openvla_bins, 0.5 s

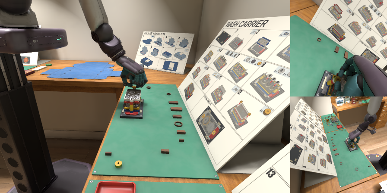R -44 -32 671, -3 92 40, 99 8 -10, 5, tips 18 32 106, 18 61 108, 7 44 72, -10 41 65, -22 40 58. Base. Camera 1186, 3 -92 -39

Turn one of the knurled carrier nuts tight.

128 128 128 128 128 128 12 118 130 128 137 125 128 128 128 128 128 128 128 128 128 128 128 128 128
